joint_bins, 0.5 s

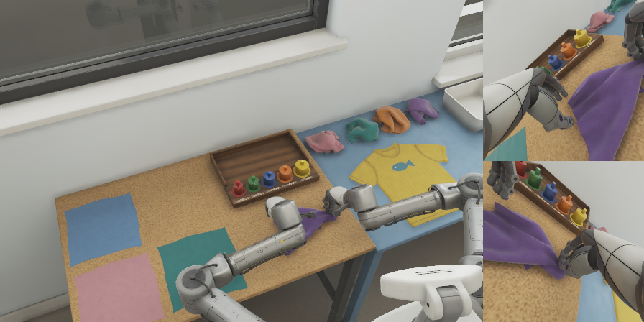R joints 69 58 -77 126 42 -78 88, 623 -152 29, 0 0 -100, 100 1 0, 0, tips 20 59 129, 25 69 135, 6 59 134, -11 61 131. L joints 68 43 -68 117 41 -82 78, 650 50 52, 4 -2 -100, -99 16 -4, 46, tips 14 -20 134, 25 -82 135, 6 -82 135, -11 -82 132. Torso joints 561. Base. Camera -160 492 1338, 64 -24 -73, -37 -93 -2

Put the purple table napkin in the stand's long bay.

128 128 128 128 128 128 128 0 128 128 128 128 128 128 128 128 128 128 128 128 129 110 123 118 123 113 145 112 128 128 128 128 128 128 128 128 128 128 128 128 128 128 128 128
